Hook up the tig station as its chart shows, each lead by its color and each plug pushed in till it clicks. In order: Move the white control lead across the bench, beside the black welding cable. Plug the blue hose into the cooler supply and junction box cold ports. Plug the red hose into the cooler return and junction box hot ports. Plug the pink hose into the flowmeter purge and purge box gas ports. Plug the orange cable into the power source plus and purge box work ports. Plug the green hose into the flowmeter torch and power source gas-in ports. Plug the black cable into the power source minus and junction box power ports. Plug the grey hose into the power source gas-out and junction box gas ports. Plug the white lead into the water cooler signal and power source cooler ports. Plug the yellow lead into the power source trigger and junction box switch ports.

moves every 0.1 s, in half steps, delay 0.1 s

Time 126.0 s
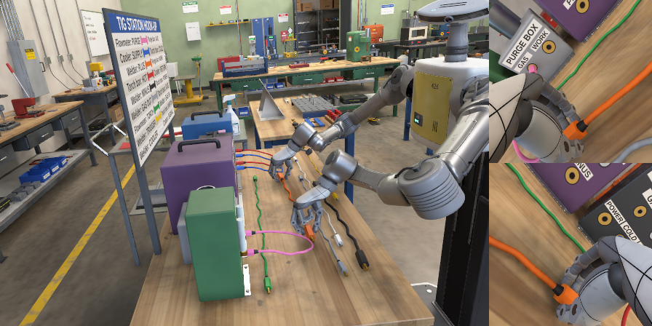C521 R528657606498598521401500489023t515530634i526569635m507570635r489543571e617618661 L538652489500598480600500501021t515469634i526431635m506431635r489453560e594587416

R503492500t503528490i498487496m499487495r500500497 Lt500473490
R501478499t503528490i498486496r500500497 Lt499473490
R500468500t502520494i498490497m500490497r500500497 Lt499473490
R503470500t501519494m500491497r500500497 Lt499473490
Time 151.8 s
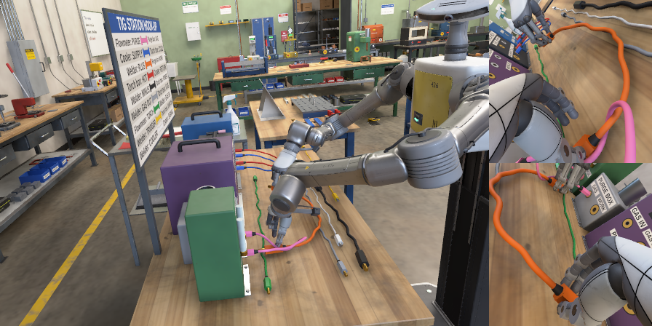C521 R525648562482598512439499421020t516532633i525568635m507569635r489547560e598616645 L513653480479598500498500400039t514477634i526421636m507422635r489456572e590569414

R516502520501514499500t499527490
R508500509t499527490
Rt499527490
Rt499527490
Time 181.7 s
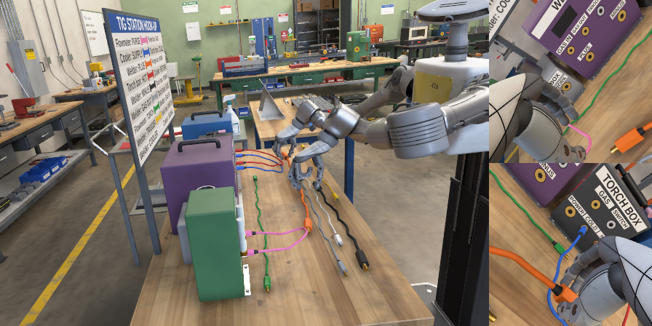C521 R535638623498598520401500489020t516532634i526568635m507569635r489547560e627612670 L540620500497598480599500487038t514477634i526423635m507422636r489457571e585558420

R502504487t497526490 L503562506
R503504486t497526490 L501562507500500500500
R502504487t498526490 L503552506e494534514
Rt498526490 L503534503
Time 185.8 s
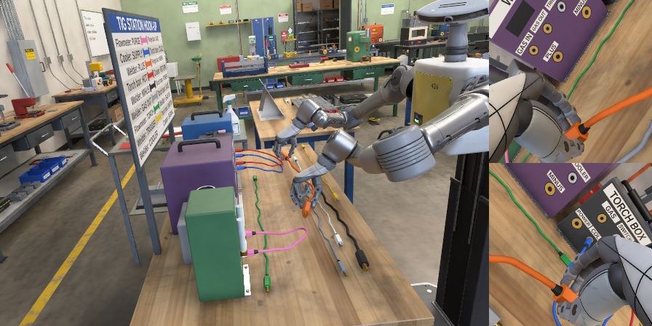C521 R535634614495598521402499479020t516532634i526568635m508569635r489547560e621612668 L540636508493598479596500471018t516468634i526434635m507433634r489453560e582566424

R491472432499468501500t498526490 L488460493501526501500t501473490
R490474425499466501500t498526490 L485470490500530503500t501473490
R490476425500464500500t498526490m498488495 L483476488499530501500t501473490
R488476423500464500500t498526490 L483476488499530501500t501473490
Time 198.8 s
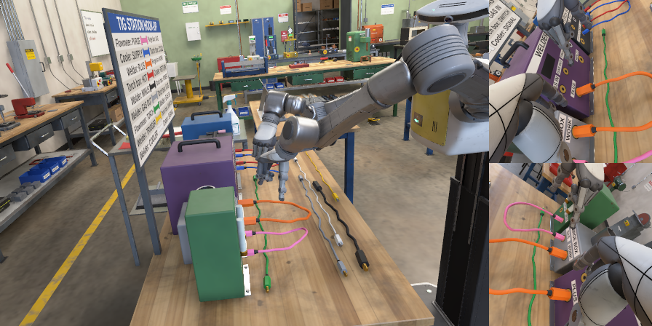C521 R509613540484599504458497409072t509490633i516610635m506547581r489543571e574595629 L511613488481598495550505414074t509511633i517388634m506453580r489457571e592521420

hold
R502498511497504500500t501505501i500498501 L504498496500496500500t501494501i500508501
R501500524499510499500t502509501i500494501 L506500489501490499500t502490501i500512501
R500500541499516499500t502511500i500491500 L506500480503484497500t502489501i500512501
R500500555497522497500t502510500i500490500 L507500472503480497500t502490500i500510499
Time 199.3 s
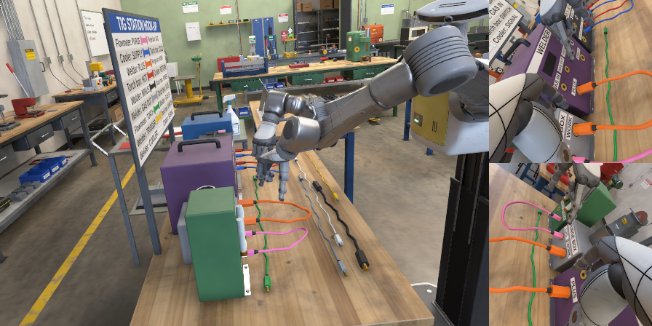C521 R509613543485599504455496411065t510495634i517607636m506547580r489543571e575595630 L511613487482598495553505416063t510504634i517396635m506453580r489457571e593522418

R499500572497530497500t502509499i500491499 L507500463503474497500t502490498i500510496
R497502582496534496500t502510495i500491495 L504500458504468496500t502490494i499510492
R496502586496534496500t503510492i500490492 L504502455504468496500t502490492i499510491
R496500586496534496500t503509490i500491490 L507502455504468496500t502490491i500509493
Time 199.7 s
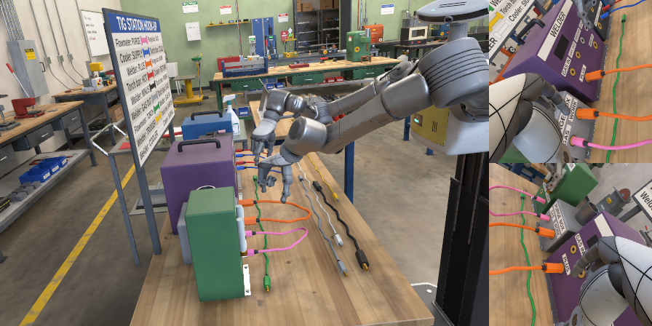C521 R508614560489599503434495425041t512511631i517591632m506547580r489543571e582598642 L512614477487599495571506430039t513488630i516413629m506453580r489457571e599529410

R496500586499534496500t502509493i500491493 L507502455504468496500t502490494i501509497
R497502585499536496500t502510497i500491497 L506500453504468496500t502491497i501509499
R496502586497536497500i501491499 L504500455504468496500i500503500e512506489
R496502586496534496500i501496500 L504502455503468494500t501496500i501503500
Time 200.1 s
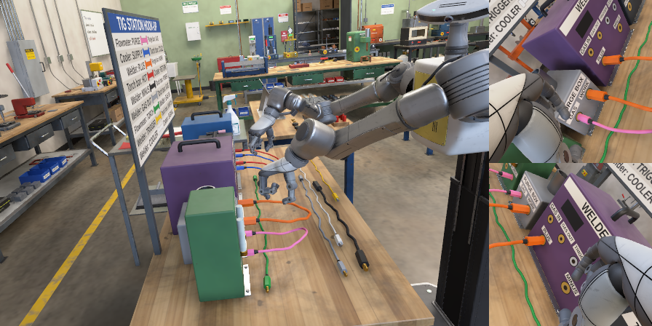C521 R507614578493600503417496445023t515523622i517578624m506547580r489543571e589599651 L513614467492600496586505449021t515476622i517425624m506453580r489457571e604532404

R496500586497534494500t500503500i500497500 L504500455503468494500t500499501i500501500
R496502586499536496500t498495502i500496499 L506500453504466496500t499499501i502510497m500500499r500500499
R497502585499536496500t500509497i502485495m500500498r500500498 L506500453504468496500t500499500i500501500m500499500r500500501
R497500582497534497500t500503498i500498499m501500500r500501500 L506500453503468494500t500498499r500500501
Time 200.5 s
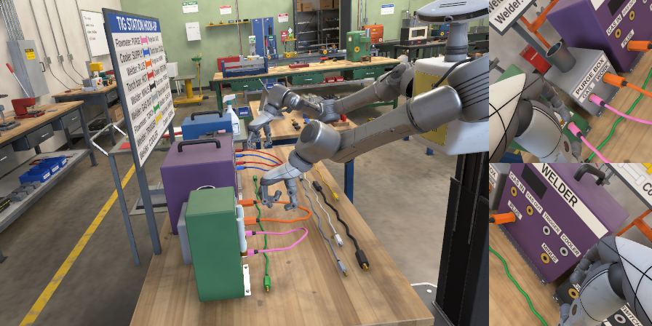C521 R506615595496600502406497465019t515525623i517574624m506547580r489543571e594599656 L513615459496600497595503470017t515474623i518428623m506453580r489456571e607533402

R498500574497530497500t500502499i499504501m500500501r500500501 L506500459502472496500i499496501m500500501
R498500565499526496500r500500501 L504500466503476497500
R498500548499518499500 L504500475501482499500
R500500530500512500500 L503500483501488499500
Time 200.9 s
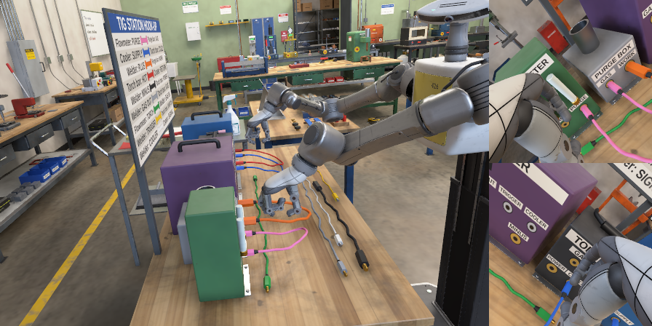C521 R505615612500600500401500490016t516528622i518573623m506547580r489543571e600599662 L514615449500600500600500492017t516473622i518426624m506453580r489456572e610534400

R502500514501506499500
L503498497
L503498500
hold
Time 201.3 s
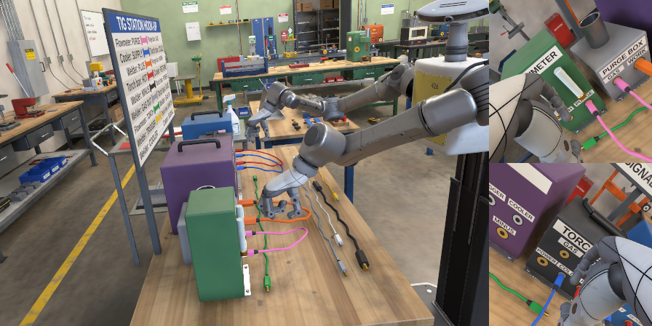C521 R505616615500600500400500493016t516528622i517573623m506547580r489544571e600599662 L514615447500600500600500496017t516473622i518426624m506453580r489456572e611534399

hold
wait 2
L500496500
hold
hold
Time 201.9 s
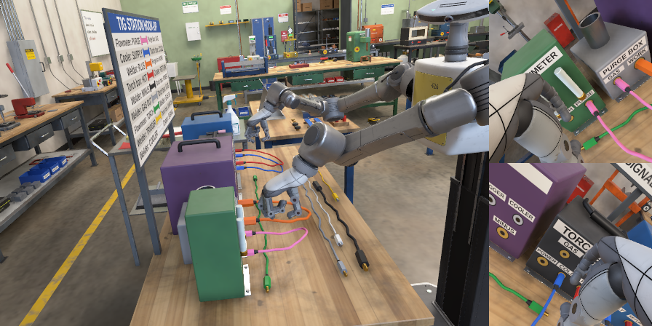C521 R505616615500600500400500493016t516528622i517573623m506547580r489544571e600599662 L514615447500600500600500496017t516473622i518426624m506453580r489456572e610534399

hold
B497503500
B488512500
L506498497 B477522499
B470528499
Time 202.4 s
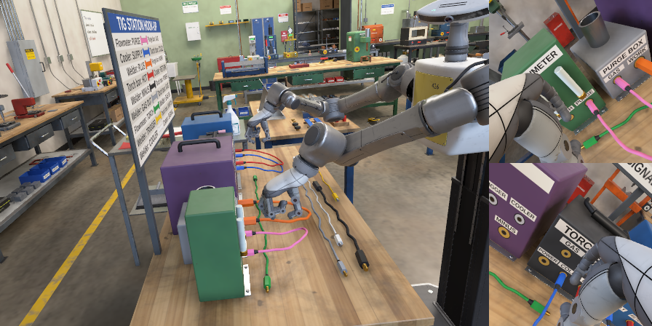C521 R508617613501600499400501493016t516528622i517573623m506547580r489544571e605599658 L516615445501600500600499495017t516473622i518426624m506453580r489456572e616533395

B469529499
B475524499
B486513499
hold
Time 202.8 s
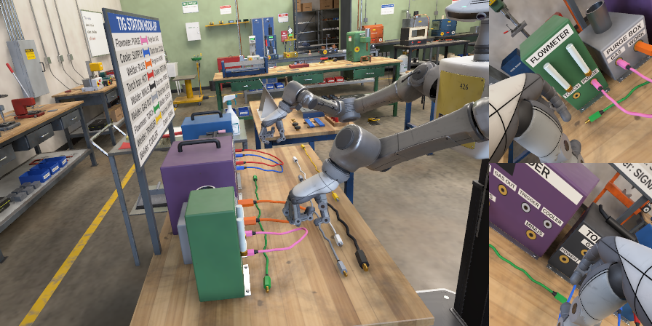C521 R523614600499600501400500494016t516528622i517573623m506547580r489544571e616599648 L531614433500600501600500495017t516473622i518426624m506453580r489456572e626534386

hold
hold
hold
hold
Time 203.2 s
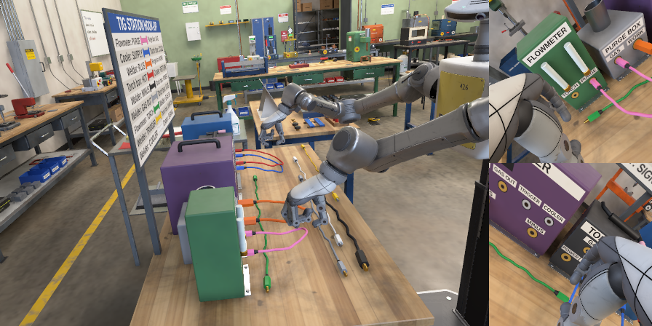C521 R521617603501600500400501494016t516528622i517573623m506547580r489544571e616599649 L529616435501600500600499495017t516473622i518426624m506453580r489456572e626534386

hold
hold
hold
hold
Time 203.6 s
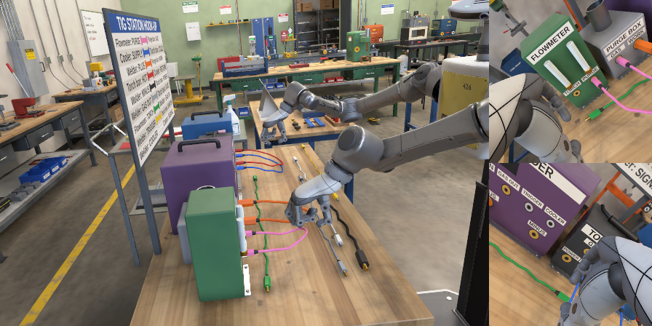C521 R522616602500600500400500494016t516528622i517573623m506547580r489544571e616599649 L530615434500600500600500495017t516473622i518426624m506453580r489456572e626534386

R489496500 L487496501
R472494499 L470498498
R451496497 L446508495
R438498495 L429520495
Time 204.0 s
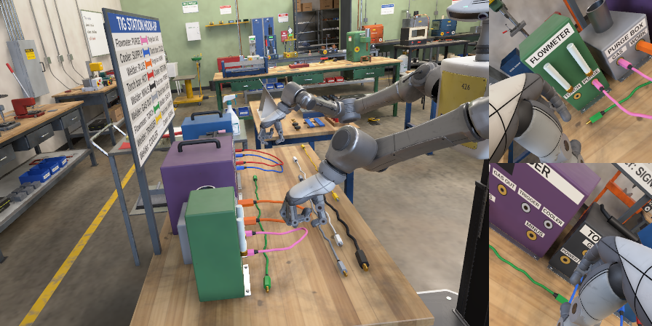C521 R517615602500600500400500494016t516528622i517573623m506547580r489544571e612597645 L525615434500600500600500495017t516473622i518426624m506453580r489456572e621535389

R449498496 L434544496
R470498498500502503500 L449566498e451544532
R492496500 L465580497e454558530
R501494501 L476580498e461564526
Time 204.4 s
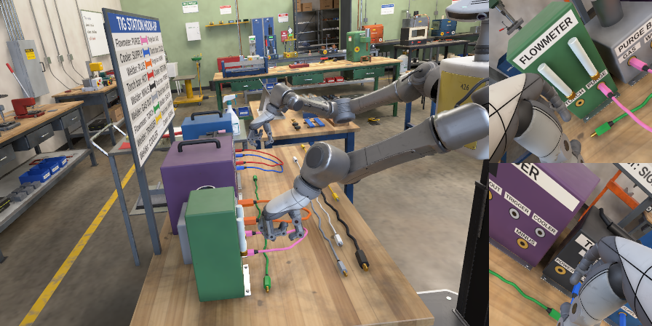C521 R507616601501600500400501494016t516528622i517573623m506547580r489544571e607596641 L512625433501600500600499495017t516473622i518426624m506453580r489456572e612540395

L484566498e474554519
L490546498e481540515
L494524500e488522511
Le491510508
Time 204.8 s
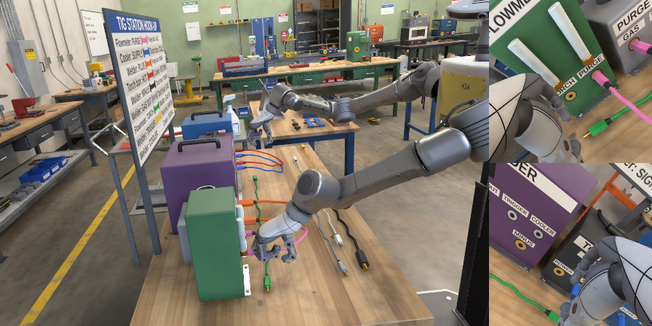C521 R507615601500600500400500495016t516528622i517573623m506547580r489544571e607596641 L507640433501600500600499495017t516473622i518426624m506453580r489456572e607551399

L504498502
hold
hold
hold
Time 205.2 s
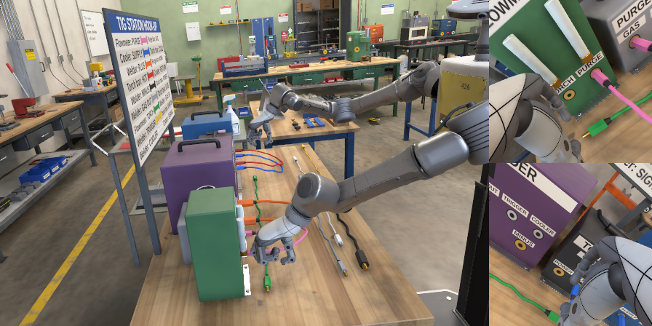C521 R507615601500600500400500495016t516528622i517573623m506547580r489544571e607596641 L507640433500600500600500495017t516473622i518426624m506453580r489456572e607551399

R501498499
hold
hold
hold
R503498500 Le500514500
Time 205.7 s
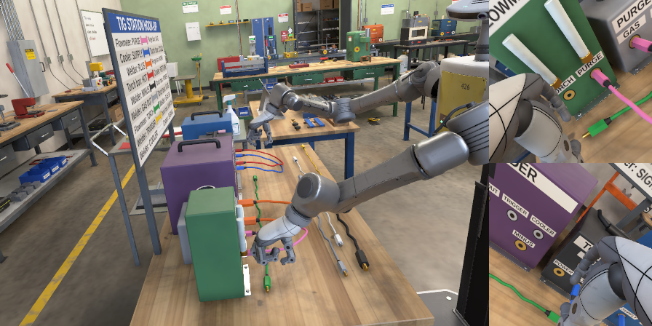C521 R507615601500600500400500495016t516528622i517573623m506547580r489544571e607596641 L507640433500600500600500495017t516473622i518426624m506453580r489456572e607551399

Le506540492
Re493500493 Le510558488
Le510564490
L503500500e513568493
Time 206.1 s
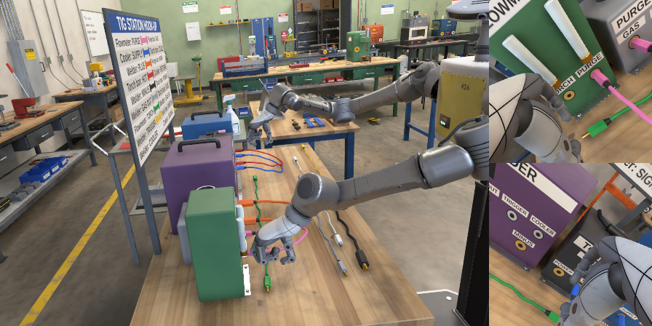C521 R507615601500600500400500495016t516528622i517573623m506547580r489544571e607596641 L507640433500600500600500495017t516473622i518426624m506453580r489456572e610561395

Le510572499
Le513572502
Le510572507
L503498500499500501500e507574513
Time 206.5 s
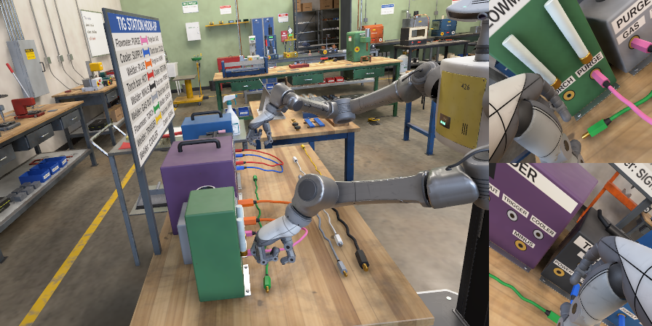C521 R507615601500600500400500495016t516528622i517573623m506547580r489544571e607596641 L507640433500600500600500495017t516473622i518426624m506453580r489456572e613576395

L501498501e506576519
Le505576526
Le503576533
L503498503e502576540
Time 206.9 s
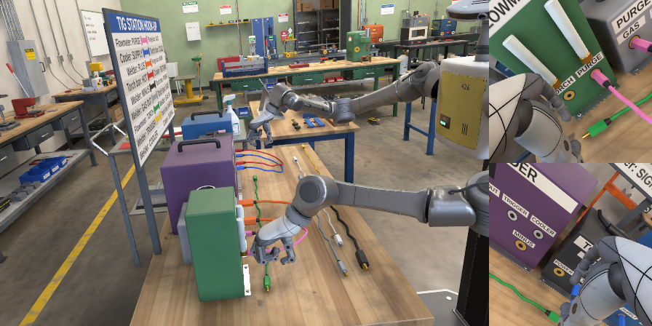C521 R507615601500600500400500495016t516528622i517573623m506547580r489544571e607596641 L507640433500600500600500495017t516473622i518426624m506453580r489456572e616592398

Le497576547
Le495572554
Le493554548
hold
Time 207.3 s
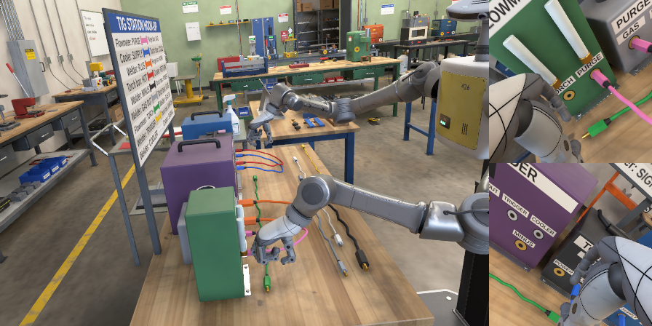C521 R507615601500600500400500495016t516528622i517573623m506547580r489544571e607596641 L507640433500600500600500495017t516473622i518426624m506453580r489456572e617606407

L501498501
hold
hold
L495512510t500499500i500501500
L491530520t500497499i500503499m500500499r500500499
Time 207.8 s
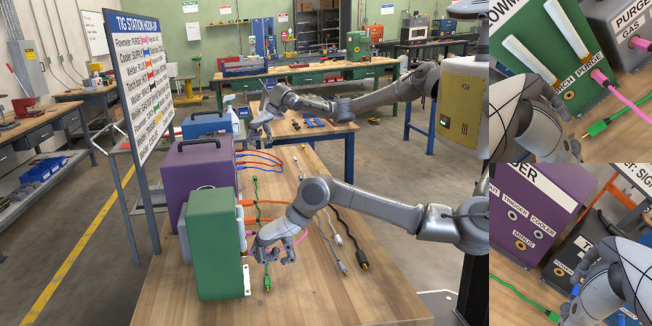C521 R507615601500600500400500495016t516528622i517573623m506547580r489544571e607596641 L507640433500600500600500495017t516473622i518426624m506453580r489456572e616607409

L482552531500502500500t501494499i501506498m500500497r500500498
L476566536t500499500i500500501m500499500r499500500
L481564532t500502501i500498501m500500501r500500501
L487552521m500500502
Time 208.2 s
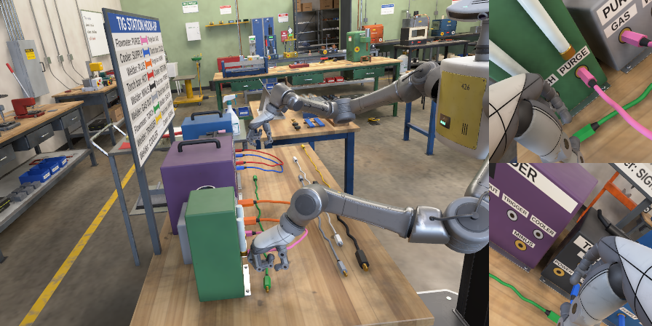C521 R507615601500600500400500495016t516528622i517573623m506547580r489544571e607596641 L503653440501600500600499494012t516469622i518429624m507453579r489457571e613611417

L495538510501498501500
L499526501499496501500t500498500i500502500
L500514500t501494500i500505500
L503508500i500505500
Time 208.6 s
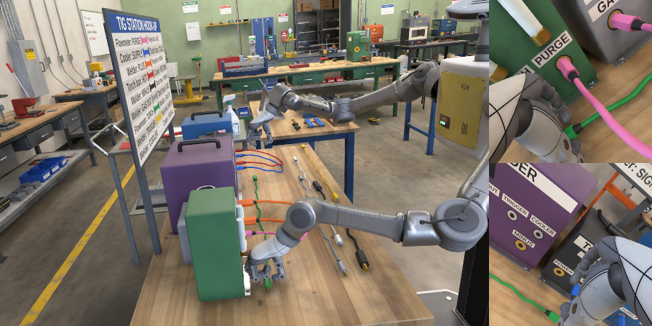C521 R507615601500600500400500495016t516528622i517573623m506547580r489544571e607596641 L501661442500600500600500496013t516470623i518428624m507453580r489456571e612614420

L506504500t501494500i500505500
L507504499t501494500i501505501
Lt500499499i500501500
L506504497501500499500t500493497i501507497m500500498r500500498
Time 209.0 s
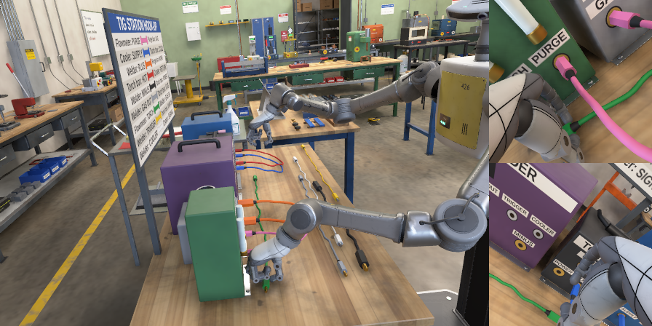C521 R507615601500600500400500495016t516528622i517573623m506547580r489544571e607596641 L501661442500600499600500496005t517464623i518432624m507453580r489456571e613614420

Lt501486494i502514493m500500496r500500497
L504502499t502481492i504518491r500500497
L504492499t501482493i503517492m500500497r500500497
L504482499t501482494m500500497r500500497
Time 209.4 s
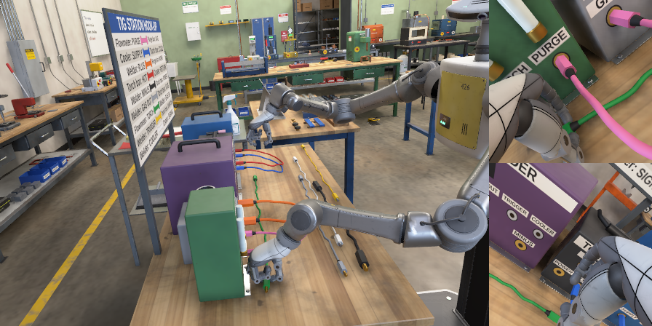C521 R507615601500600500400500495016t516528622i517573623m506547580r489544571e607596641 L502661442500600500600500496003t517463621i520434622m507453576r489456568e613614420

L503474500t502482494m500500497r500500497
L503474500t502482493i503515493m500500497r500500497
Lt502481492m500500497r500499497
Lt502481492m500500497r500499497
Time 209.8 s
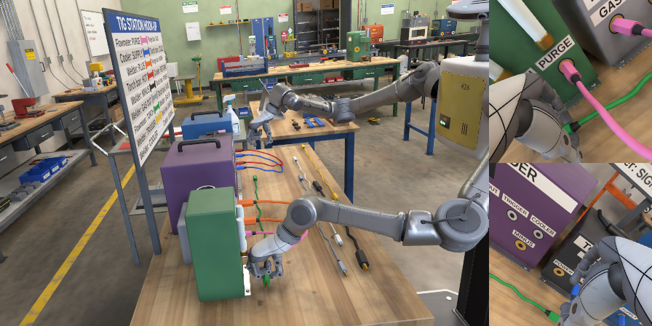C521 R507615601500600500400500495016t516528622i517573623m506547580r489544571e607596641 L502657441500600500600500496003t517464622i519435622m507453573r489456565e613613419

Lt502481492m500500497
L503496500t502481492m500499498r500499498
Lt502481492m500499498
L504498493t502481492m500499499r500499499
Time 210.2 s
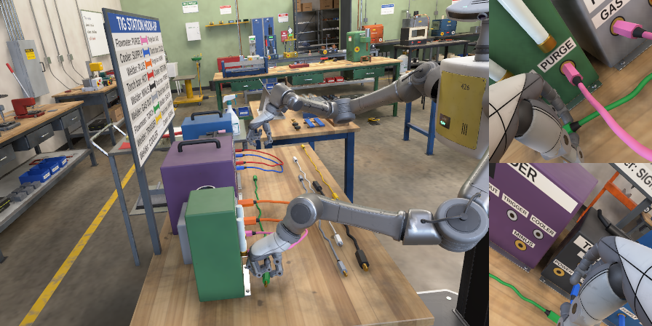C521 R507615601500600500400500495016t516528622i517573623m506547580r489544571e607596641 L502657442500600500600500496003t517463622i519435622m507453569r489455562e613613419

L506498486t502481492i502514494m500499499r500499499
L508498476t502481492
L511498465t502481492
R503498497 L513498452t502481492
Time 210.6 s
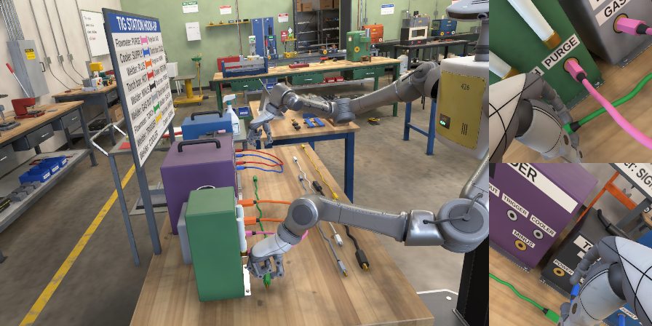C521 R507615601500600500400500495016t516528622i517573623m506547580r489544571e607596641 L502657439500600500600500496004t517463622i519435622m507451568r489454560e614613417

R503500497 L510498447t502481491
R499512499 L509498448t502481491
R493530498501498499500 L506496456t502481492
R486552500 L504496472t502481492
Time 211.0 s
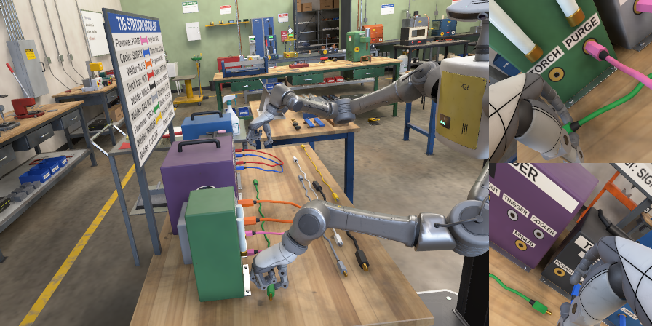C521 R507617601500600500400500494016t516528622i517573623m506547580r489544571e607597640 L504657427500600500600500496004t517463622i519435622m507451568r489454560e617611411

R480570499 L500498486t502481492
R479580498 L502498496t502481492
R480578499 Lt502481492
R486560500 Lt502481492
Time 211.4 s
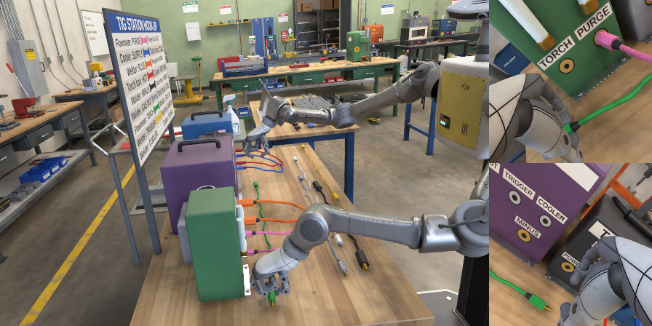C521 R502633601501600500400501493016t516528622i517573623m506547580r489544571e607603635 L504657424500600500600500496004t517463622i519435622m507451568r489454560e617610411

R493538498 Lt502481492
R497516500 Lt502481492
Lt502481492
Lt502481492
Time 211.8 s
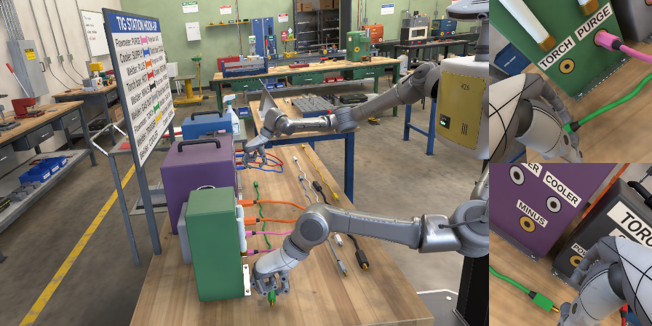C521 R500640601501600500400501494016t516528622i517573623m506547580r489544571e607605634 L504657424500600500600500496004t517463622i519435622m507451568r489454560e617610411

Lt502481492
R501500499t500501500i500499500 Lt502481492
R502514493t500503499i500497499m500500499 Lt502481492
R502532487499502501500t500501500i500499500m500501500 Lt502481492
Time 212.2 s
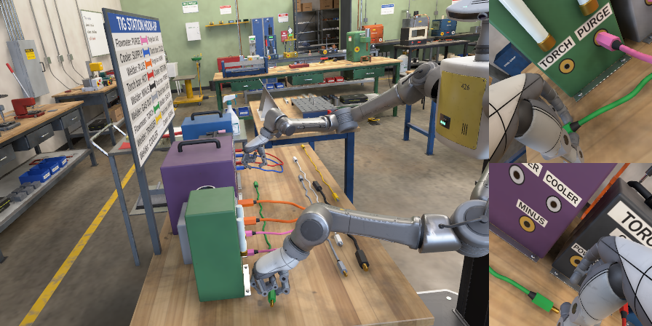C521 R500642600500600500400500494015t516529622i518573623m506547580r489544571e607606633 L504657424500600500600500496004t517463622i519435622m507451568r489454560e617610411

R501556480 Lt502481492i502514495
R498570477i500501501m500500501 Lt502481492
R499566479 Lt502481491
R500552489t500501500i500499500 Lt502481492i503516493
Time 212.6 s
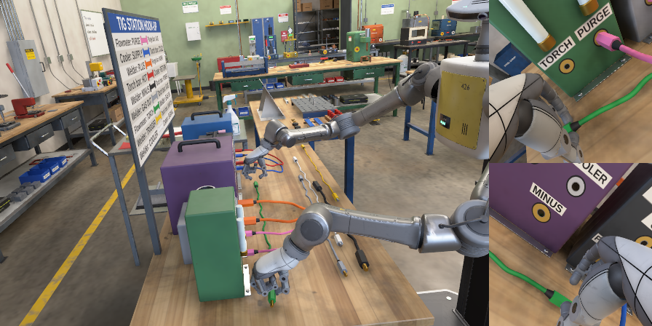C521 R499655595500600500400500494015t516529622i518573624m506547580r489544571e607612628 L504657424500600500600500496003t518462622i518434623m507451568r489454560e617610411

R503536497t501505500i501495500 Lt502481492
R504524499e499504493 Lt502481492
R503512500t501505500i501495500 Lt502481492
R503506500t501504500i500495500 Lt502481492
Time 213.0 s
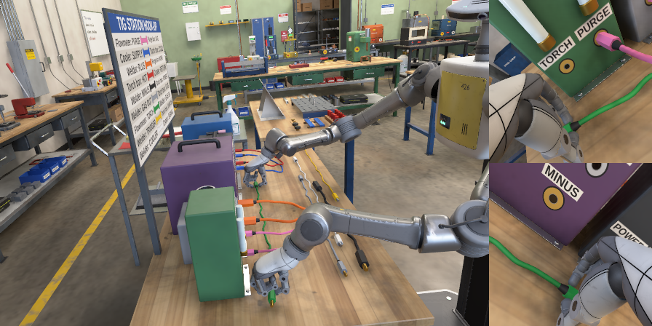C521 R499661595500600500400500495008t517533622i519569623m506547580r489544571e608614627 L504657424500600500600500496003t518462622i518434623m507451568r489454560e617610411

Rt500501500 Lt502481492
R504506502t500503499i500497499m500500499 Lt502481492
Rt501511496i502490495m500500497r500500497 Lt502481492
Rt502518493i503484492m500500496 Lt502481492
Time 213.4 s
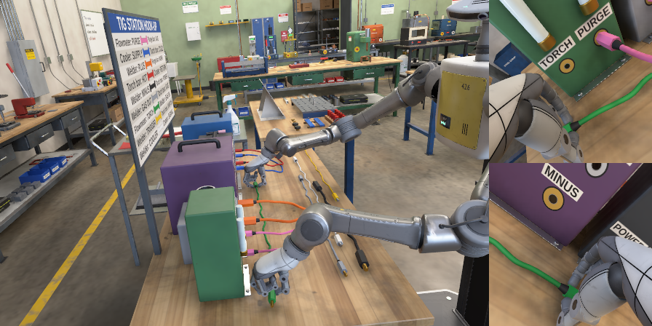C521 R499661595499600500400499495006t517534622i519566623m507547580r489544571e608614627 L504657424500600500600500496003t518462622i518434623m507451568r489454560e617610411

Rt502519493i503484492r500500497 Lt502481492
R504498502t501518494i502485493m500500497r500500497 Lt502481492
R503488500t501517494m500500497r500500497 Lt502481492
R503476500t501517494m500500497r500500497 Lt502481492
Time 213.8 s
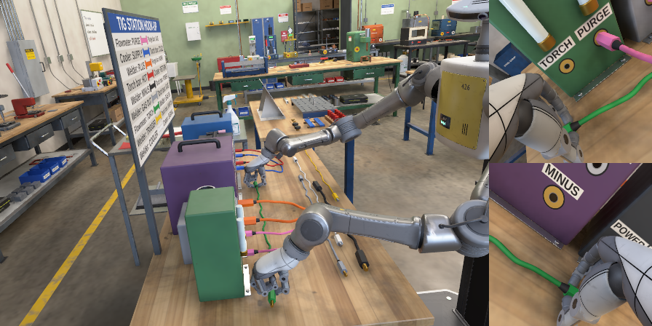C521 R499661595500600500400500495003t517536622i519565621m507547574r489544566e608614627 L504657424500600500600500496003t518462622i518434623m507451568r489454560e617610411

R503468500t501517493m500500497r500501497 Lt502481492
R503470500t501518493m500500497r500501497 Lt502481492
Rt501518493m500500497r500501497 Lt502481492
R501492501t501518493m500501497 Lt502481492
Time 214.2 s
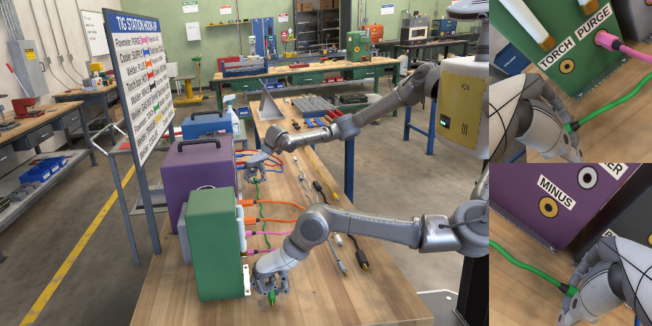C521 R499656595500600500400500495003t517536622i519565621m507547571r489545563e608612628 L504657424500600500600500496003t518462622i518434623m507451568r489454560e617610411

Rt501518493r500501498 Lt502481492
Rt501518493i503486494m500501498 Lt502481492
R503496500t501518493m500501499r500502499 L504496502t502481492
R508490500t501518493 L507490502t502481492
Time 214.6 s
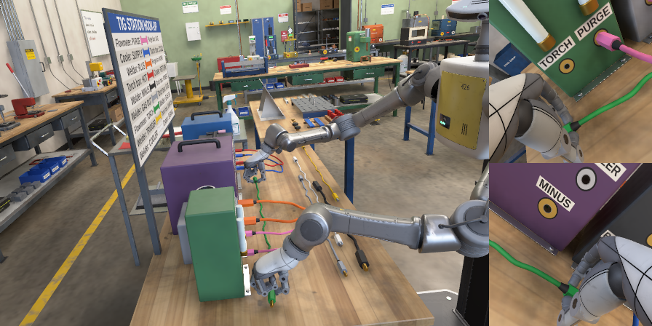C521 R499656595500600500400500495004t517537622i520565622m507548568r489546560e607612628 L504657424500600500600500496003t518462622i518434623m507451568r489454560e617610410

R514480500t501517493 L513480502t502481492
R521468502t501517493 L523466501t502481492
R530460502t501517493 L531456501t502481492
R541458503t501517492 L542454501t502481492
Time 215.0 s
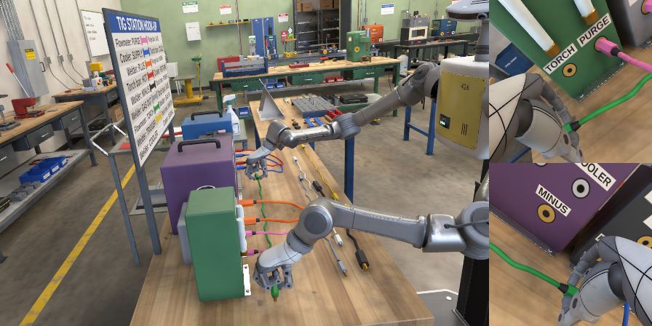C521 R503650595500600500400500495004t517537622i520565622m507548568r489547560e610611632 L508651424500600500600500496003t518462622i518434623m507451568r489454560e620610407

R552460503t501517492 L555456503t502481492
R564470503t501517492 L568468502t502481492
R573482505t501517493 L576478505t502481492
R581492504t501517493 L582490505t502481492
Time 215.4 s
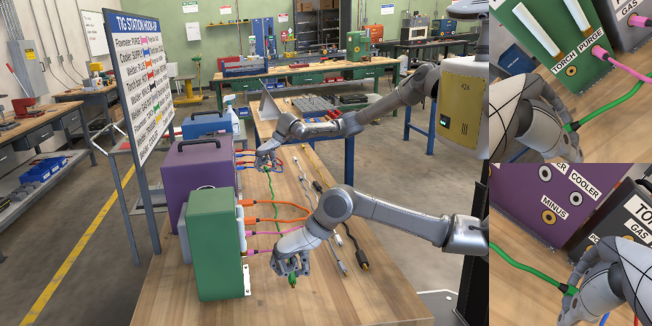C521 R514644596499600500400499495004t517537621i520565622m507548568r489547560e615612637 L519644425499600500600501496003t518462622i518434623m507451568r489454560e627611401

R583496504t501517493 L588496503t502481492
R585500506t501517493 L590500503t502481492
R585500506t501518493i501485494e551506534 L590500506t502481492
R583500504t501518493e551502534 L588498506t502481492
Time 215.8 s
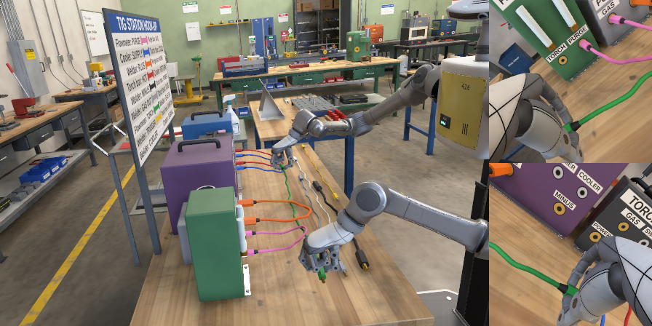C521 R531643596499600500400499495003t518537621i520565622m507548568r489547560e627615645 L538643426499600500600501496003t518462622i518434623m507451568r489454560e642614393

R579496503t502518493 L583496507t502481492
R566484501500494497500t502518492 L569484506501506499500t502481492
R550470497501488499500t502518492 L552470509500512500500t502481492e532474473
R526450492500480500500t502518492 L527450511497518500500t502481492
